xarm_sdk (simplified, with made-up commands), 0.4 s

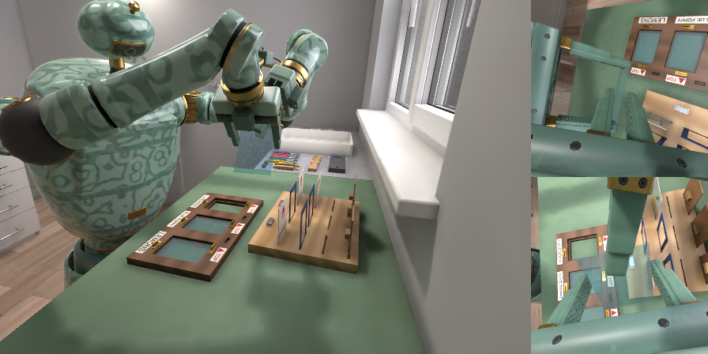R 578 30 243, -22 57 -79, 93 37 1, 75. L 572 52 262, -11 -65 -75, -30 74 -60, 16. Base. Camera 926 -443 377, -53 78 -34, 82 57 2
right.set_servo_cartesian([577.9, 30.4, 243.5, 179.0, -37.7, 112.5])
right.set_gripper_position(578)
left.set_servo_cartesian([572.4, 52.1, 261.7, -141.3, -15.7, -170.5])
left.set_gripper_position(120)
base.move(0.0, 0.0, 0.0)

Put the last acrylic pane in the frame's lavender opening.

right.set_servo_cartesian([578.5, 27.3, 239.7, 179.3, -37.5, 111.4])
right.set_gripper_position(556)
left.set_servo_cartesian([579.9, 68.2, 274.8, -142.3, -17.2, -167.0])
left.set_gripper_position(151)
base.move(0.1, 0.1, 0.0)
